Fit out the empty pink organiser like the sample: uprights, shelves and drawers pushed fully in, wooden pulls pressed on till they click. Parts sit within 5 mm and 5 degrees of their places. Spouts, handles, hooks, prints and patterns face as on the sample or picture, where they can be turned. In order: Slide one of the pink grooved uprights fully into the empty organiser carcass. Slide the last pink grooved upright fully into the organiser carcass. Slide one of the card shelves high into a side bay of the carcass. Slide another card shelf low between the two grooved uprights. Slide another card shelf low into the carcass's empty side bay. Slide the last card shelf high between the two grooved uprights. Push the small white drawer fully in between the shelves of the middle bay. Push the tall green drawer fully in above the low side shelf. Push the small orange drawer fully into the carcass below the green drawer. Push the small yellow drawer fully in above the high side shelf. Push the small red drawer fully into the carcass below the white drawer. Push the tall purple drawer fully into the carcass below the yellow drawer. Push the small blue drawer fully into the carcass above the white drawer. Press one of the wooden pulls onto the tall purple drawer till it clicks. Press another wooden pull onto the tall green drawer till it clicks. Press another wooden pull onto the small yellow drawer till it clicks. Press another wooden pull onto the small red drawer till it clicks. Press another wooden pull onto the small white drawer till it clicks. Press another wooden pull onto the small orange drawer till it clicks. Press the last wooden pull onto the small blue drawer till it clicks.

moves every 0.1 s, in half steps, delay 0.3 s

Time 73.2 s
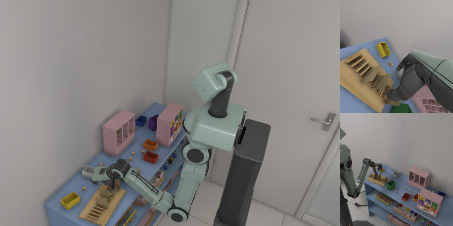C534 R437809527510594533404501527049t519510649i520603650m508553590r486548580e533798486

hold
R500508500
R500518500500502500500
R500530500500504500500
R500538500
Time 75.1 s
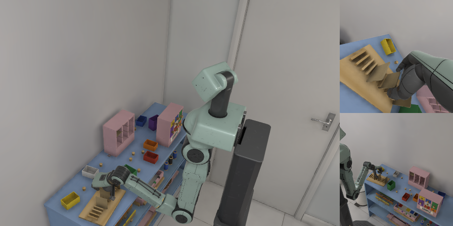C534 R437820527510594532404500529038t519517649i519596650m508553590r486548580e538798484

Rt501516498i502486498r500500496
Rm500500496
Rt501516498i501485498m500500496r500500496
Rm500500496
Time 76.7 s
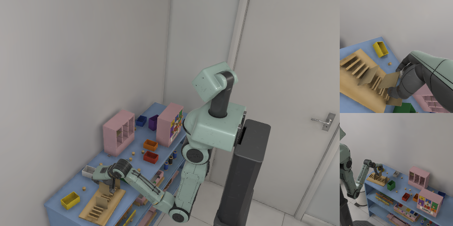C534 R436809532505596527407494537036t520518649i519594650m508554576r486552568e534798486

R498488552488524525500
R500490553488524525500
R503494551488522525500
R505494551488522525500
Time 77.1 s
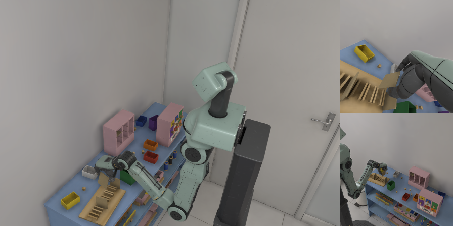C534 R435806543490598517417482554036t520518649i519594650m508554576r486552568e534798487

R509494552488524525500
R515496553489524523500
R519500553491524523500
R525502552490524525500
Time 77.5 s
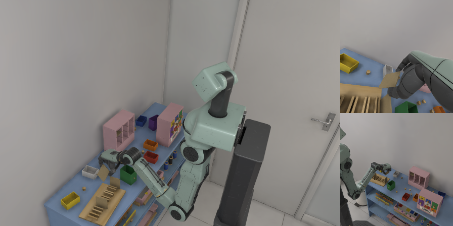C534 R435804555474596511432474569036t520518649i519594650m508554576r486552568e536798488

R529502553490524525500
R531502553491526523500
R531504553491526523500
R533506553492524525500
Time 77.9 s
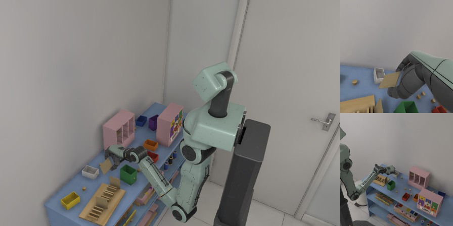C534 R440804566459591509451470582036t520518649i519594650m508554576r486552568e539798486

R535506554492524525500
R537506552492526525500
R539508552493526523500
R537508554493524523500
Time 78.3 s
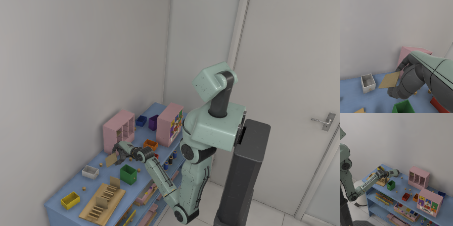C534 R446805578444582511473469591036t520518649i519594650m508554576r486552568e541798484

R536510556492524525500
R538512556492524525500
R538512556492524525500
R538510556492524525500
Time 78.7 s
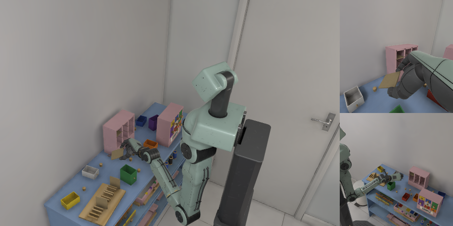C534 R454806591432571518497473596036t520518649i519594650m508554576r486552568e542798482

R536512558492524527500
R536514560492524527500
R536514560492522525500
R534514561492522525500
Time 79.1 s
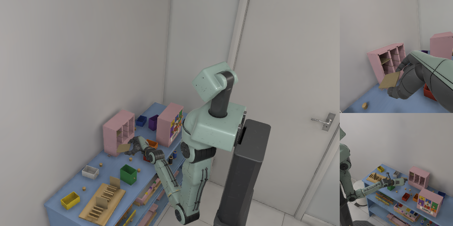C534 R462808604422557526519481596036t520518649i519594650m508554576r486552568e541798484

R529514563494522525500
R523514562494522525500
R513512552495518521500
R502508539496512514500
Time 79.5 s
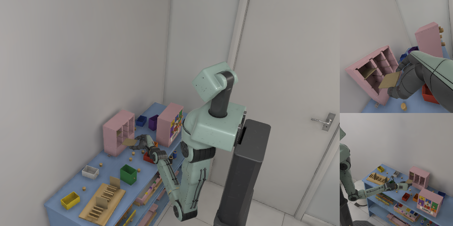C534 R470811618417543537537492593036t520518649i519594650m508554576r486552568e539798489

R497504522497506506500
R497502508500502502500
hold
hold
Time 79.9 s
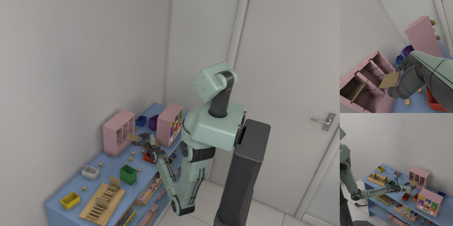C534 R471812627416534543546500589036t520518649i519594650m508554576r486552568e537798495

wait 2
R498500502
R493500503502500500500
R491500505506500499500
R489502505506500499500
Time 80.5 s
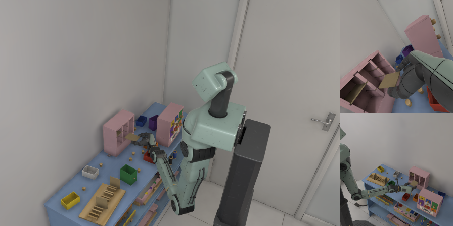C534 R471812627416534543546500589036t520518649i519594650m508554576r486552568e537798495

R490502503
R490500503
R491500505
R491500505
